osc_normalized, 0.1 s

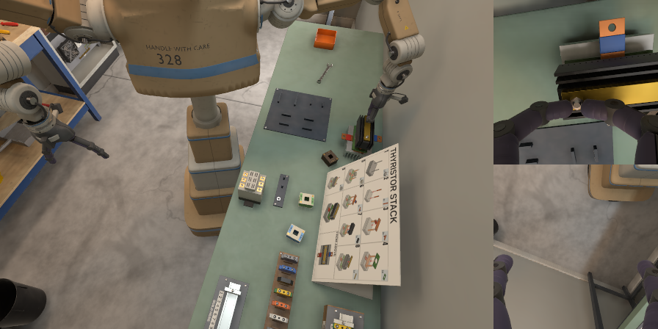R 314 -352 290, 0 0 -100, 0 100 0, 126, tips 0 -74 146, 0 74 147. L 136 647 125, 0 0 -100, 88 -47 0, 7, tips 0 13 130, 0 -11 132. Base. Camera 773 87 918, -51 6 -86, 12 99 -1

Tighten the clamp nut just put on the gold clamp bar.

[0.000, 0.000, 0.000, 0.000, 0.000, 0.000, -1.00, 0.000, 0.000, 0.000, 0.000, 0.000, 0.000, 0.002, -0.002, 0.000, -0.006, -0.003, -0.010, 0.92, 0.000, 0.025, 0.007, 0.000, -0.037, 0.013, 0.000, 0.000, 0.000]
